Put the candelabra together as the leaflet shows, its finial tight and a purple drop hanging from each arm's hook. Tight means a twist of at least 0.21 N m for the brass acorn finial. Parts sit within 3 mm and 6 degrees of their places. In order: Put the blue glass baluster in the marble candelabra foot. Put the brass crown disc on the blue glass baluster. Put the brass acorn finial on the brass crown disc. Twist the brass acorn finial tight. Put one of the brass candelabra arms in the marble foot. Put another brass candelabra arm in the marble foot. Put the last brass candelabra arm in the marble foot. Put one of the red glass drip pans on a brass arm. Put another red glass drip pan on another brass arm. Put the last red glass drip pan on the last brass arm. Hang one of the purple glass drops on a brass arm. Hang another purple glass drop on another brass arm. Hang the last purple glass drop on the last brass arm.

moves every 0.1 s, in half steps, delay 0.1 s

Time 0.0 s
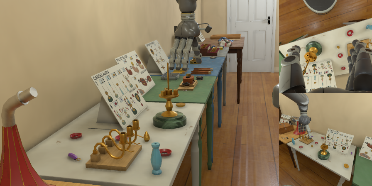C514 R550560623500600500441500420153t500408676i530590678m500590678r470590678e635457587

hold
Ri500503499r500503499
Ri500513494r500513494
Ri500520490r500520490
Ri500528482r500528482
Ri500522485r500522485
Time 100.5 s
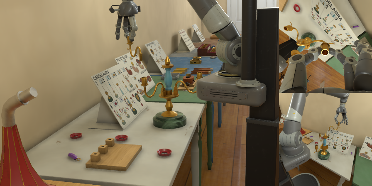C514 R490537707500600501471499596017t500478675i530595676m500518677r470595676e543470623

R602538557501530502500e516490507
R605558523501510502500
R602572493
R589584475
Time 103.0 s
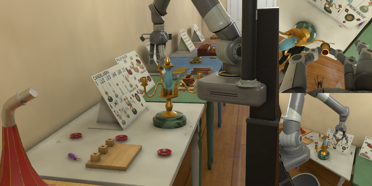C514 R524574709501600501485499599017t500478675i530595676m500518677r470595676e548467620

R500524500
R500522500t500530485m500458476
R500514500497500499500
R499510503495500498500
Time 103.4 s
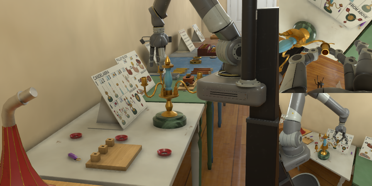C514 R524578709501600501485499599017t500478675i530595676m500518677r470595676e546468621

R499508507493500499500
hold
hold
hold
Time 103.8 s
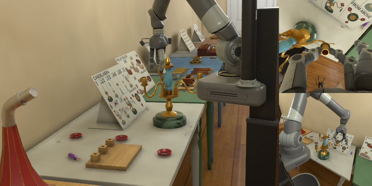C514 R524580710501600497485503599017t500478675i530595676m500518677r470595676e544469625

hold
Rt500523490m500467484
R500496500t500508497m500488496
Rt500499500m500501500
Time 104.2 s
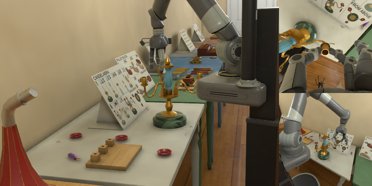C514 R524580710501600497485503599017t500478675i530595676m500518677r470595676e544469624

R500496500t500498500m500502500
Rt500497500m500503500
Rt500496500m500503500
Rt500492500i500514493m500509500r500514492
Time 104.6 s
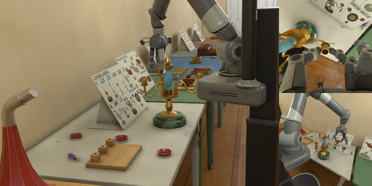C514 R524579710501600497485503599022t500475675i530595676m500521678r470595676e544469624

Rt500494500i500520489m500508500r500517491
Ri500522486r500517490
R500490500i500515489r500515490
R500462500t500499501i500511491r500513490
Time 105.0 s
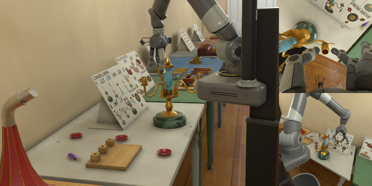C514 R524579710501600497485503599037t500469675i530615665m500529678r470612667e545469624

R500428500t500493501i500507494m500507501r500511492
R500394500t500485500m500515500
R500378500t500485500m500515500r500503497e548476487
R500396500i500501499
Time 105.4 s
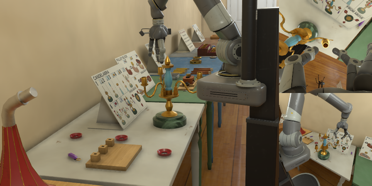C514 R524561710500600498485502599054t500461676i530623658m500538678r470624658e555463621

R499428498t500494500
R500464500
Ri500501500
hold
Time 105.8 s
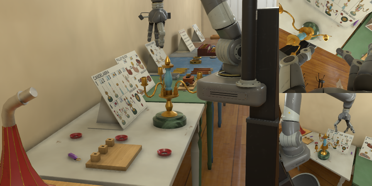C514 R524547710501600498485502599069t500453676i530624657m500545678r470624657e559461621

hold
R500502500
R500512500e500512500
R500528500e500528500
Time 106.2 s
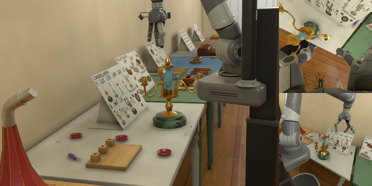C514 R524548710501600497485503599069t500453676i530625657m500545678r470624657e558462621

R500540500e499540498
R500550500e497544499
R500552500e497544499
R501544502e500542500
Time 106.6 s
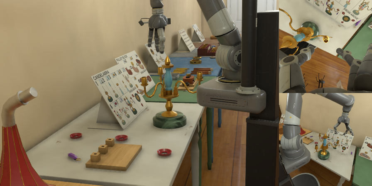C514 R524558710501600497485503599069t500453676i530625657m500545678r470624657e558472621

R500540500e502540499
R500540500e502540499
R500536500e502540499
R500522500e503536498
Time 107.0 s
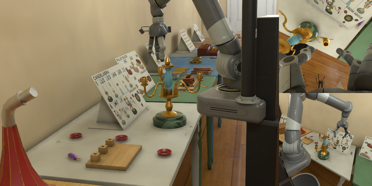C514 R524567710501600497485503599069t500453676i530625657m500545678r470624657e558481621

R500508500e503518498
hold
hold
hold
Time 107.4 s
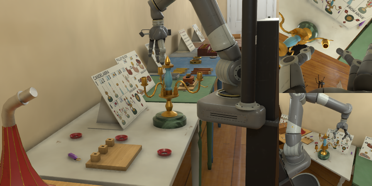C514 R524569710501600497485503599069t500453676i530625657m500545678r470624657e558483621

hold
R496464489500498500500
R488428475500494500500
R476416454500488500500
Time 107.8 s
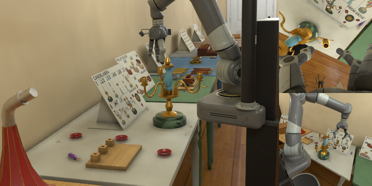C514 R523564708501600497484503599069t500453676i530625657m500545678r470624657e563481620

R462422434500484500500e543488475
R448432417499478498500e525496463
R439442404499472498500e516498463
R428456398499468498500e512500468
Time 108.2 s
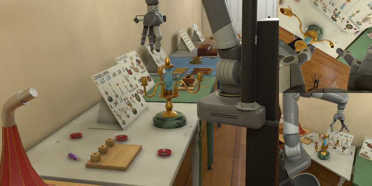C514 R514548693501600499470502595070t500453676i530625657m500545678r470624657e570480612

R423472397499466498500e503502473
R416488396498466501500e492506474
R411504396498466501500e478510473
R408520403498466501500e463518471
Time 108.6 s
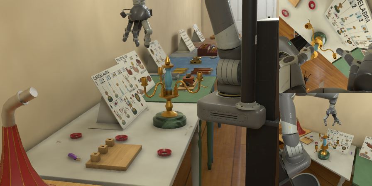C514 R498542673501600499449501586070t500453676i530625657m500545678r470624657e570480607

R405532409498468501500
R403546419498468501500
R404560428499468503500
R404572437499468503500e435540470
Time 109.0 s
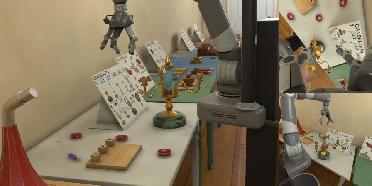C514 R477549653502600499429502570070t500453676i530625657m500545678r470624657e559486601

R407578445499468503500e430546473
R408588456500468504500e432550481
R410594464500468504500e433554487
R413600473500468504500e433556495
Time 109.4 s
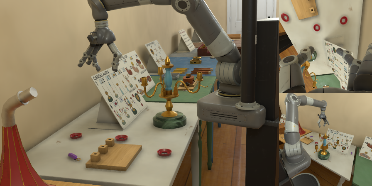C514 R457567640503600500414502551070t500453676i530625657m500545678r470624657e543496596

R417606480500468504500e434558501
R421608487498468505500e434562505
R425610494498468505500e437566510
R428614502500470504500e438570517
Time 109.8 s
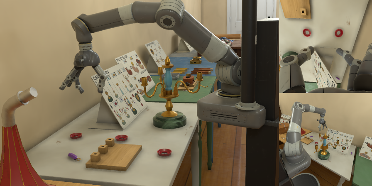C514 R436593635502600500403502525070t500453676i530625657m500545678r470624657e523514597

R431618507500472504500e439576523
R438618512500476504500e446578526
R447612516500484504500e455576526
R462594515500492504500e467562519
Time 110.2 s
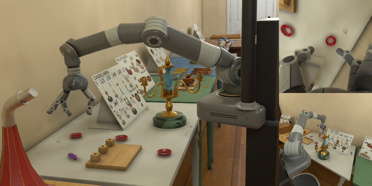C514 R422619636502600500400502505070t500453676i530625657m500545678r470624657e510533603

R482570508e482538508
R493542504e493518499
hold
R501502502499500503500
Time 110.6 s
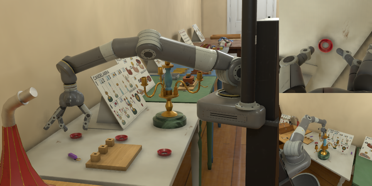C514 R418632638501600500400501503070t500453676i530625657m500545678r470624657e507539605

hold
hold
R500510500
R500528500
